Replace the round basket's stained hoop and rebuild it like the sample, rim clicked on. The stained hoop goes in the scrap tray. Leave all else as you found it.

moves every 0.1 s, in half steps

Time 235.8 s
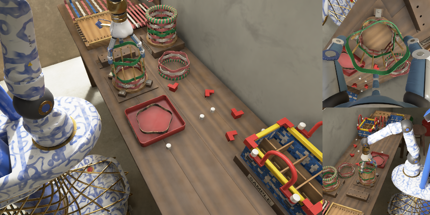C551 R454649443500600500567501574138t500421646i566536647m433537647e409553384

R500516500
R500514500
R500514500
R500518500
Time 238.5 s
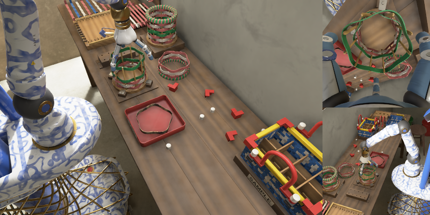C551 R458656443504600497560500580142t500408640i581547639m419547640e411554388

R499498499499500496500t500511506i490494507m510494507
Rt500510503i489494504m511494504
Rt500508502i499499500m511494502
Rt500494497m509494501
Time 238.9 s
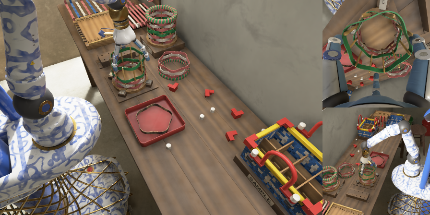C551 R458656442506600496560500580142t500418645i574543644m433539647e411554388

Ri503501499m510494500
R501500501m510494500
Ri502501499m510494500
Rm510494500
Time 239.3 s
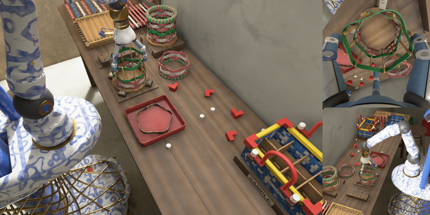C551 R458656443506600496560500580142t500411643i576544643m444533647e411554388

Rt500516506i491495504m508495501
Rt500532509i470483509m527485499
Rt500546508i451472507m544475492
Rt500546505i446468504m550471487
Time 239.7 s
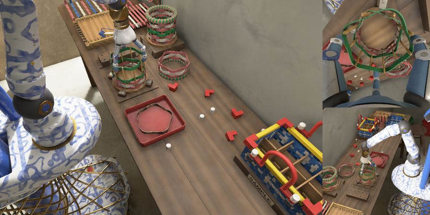C551 R458656442506600496560500580137t500419646i574544644m446532647e411554388

Rt500543504i446466504
Rm550472487
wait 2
R501500499504500504500
R502500496510500508500
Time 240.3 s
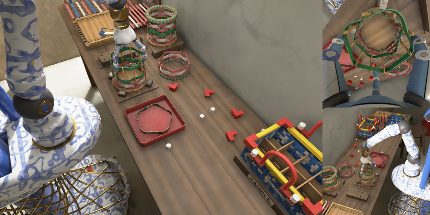C551 R458655442505600496560500580136t500420647i573545644m446531647e411554388

R500506497508502506500i447466504m551473487
R499512499
R497520503
R497524500
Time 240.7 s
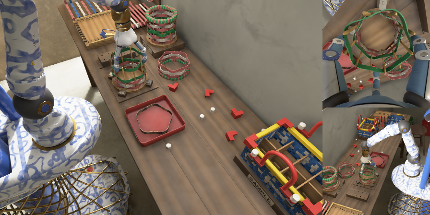C551 R458657442503600499560499580136t500421647i574545644m447531647e412554387

R497518500t500540504m552474487
hold
hold
R499512501504502504500t500543504i442463503m555473485
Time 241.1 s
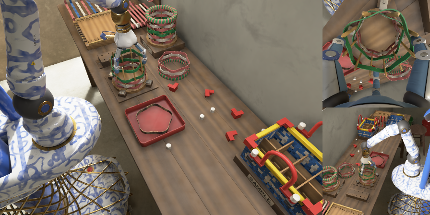C551 R458658442503600498560500580136t500421647i574545644m447531647e412554388

R499520501505500506500t500545503i439462501m557473483
R497524503
R497526503i440463501m558473482
R496530501504502502500
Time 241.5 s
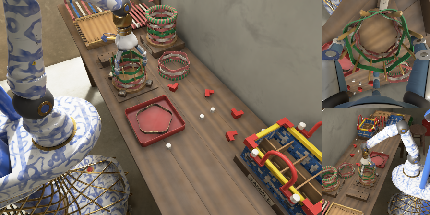C551 R458661442502600498559500580135t500421647i573545644m447531647e413555390

R497532500
R499530501e504504510
R499530501506500503500e505506512
R499528501507502505500
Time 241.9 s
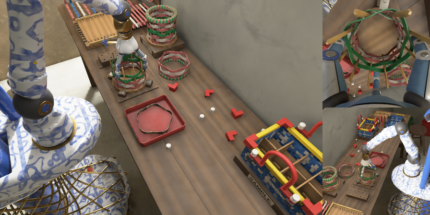C551 R458666442502600499560500580135t500421647i574545643m447531647e414556392

R500524500
Rt499543503i439463501m559474482
R497516500504500504500t500549502i441464502m552469484
hold
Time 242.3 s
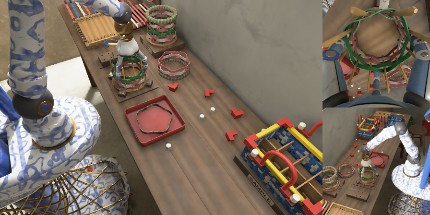C551 R458668442501600500560500580135t500421647i574545643m447531647e415556392

hold
R497510503
R497506503t500537504i455472507m541476492
Rt500512503i485491506m515492501
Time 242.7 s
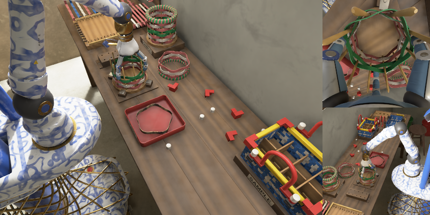C551 R458667442500600500559500580135t500421647i573546643m446531647e414556392

Rt500499500i501500500m500501500
Rt500499500i502500499m500501500
R499504501t500499500i502500498m500501500
R500490500t500499501i502500499m500501501
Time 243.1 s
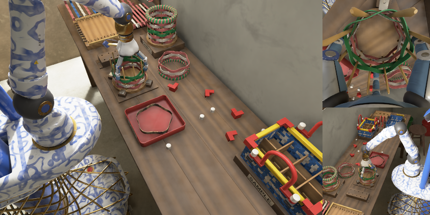C551 R458668442499600501560500580141t500418646i576547642m444532646e415557392

R499474499t500497500i505502496m495503501
R497450500t500491495i511505492m484510499
R500434500t500487492i516508489m474515492
R500426500t500489492i514506490m478513490
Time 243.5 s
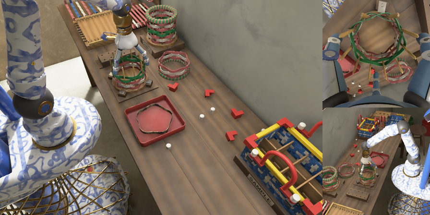C551 R458658442499600502560499580142t500410642i585551636m429541646e412554388

R500426500i508503495m488507492
R499444499497500500500t500498498i501499499
R500466500494500500500i498498502
R501486501i496498502
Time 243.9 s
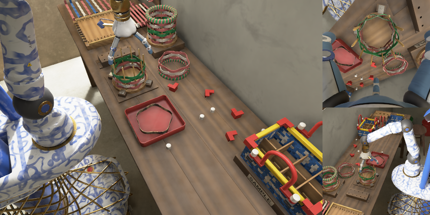C551 R458645442499600500560501580142t500404637i591553632m417548638e409553384

Ri496498503
Ri496498503
Ri496498503
Ri496497503
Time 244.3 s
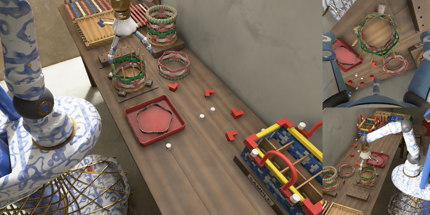C551 R458645442499600499560501580142t500404638i587550635m417548638e409553384

Ri496498503
hold
hold
hold
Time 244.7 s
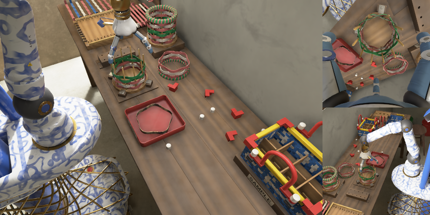C551 R458645442499600499560501580142t500404638i583548638m417548638e409553384

R519500509500494500500
R543500521500488500500
R569500532500480500500
R588498541500474500500
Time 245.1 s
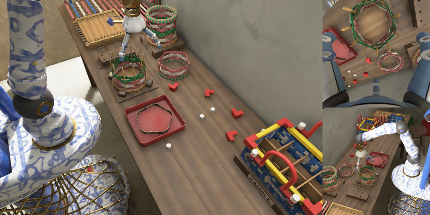C551 R469645448499600499550502586142t500404638i583548638m417548638e415556390

R597500545500472500500
R598502546501470499500
R598500546500470497500
R597502545500472497500
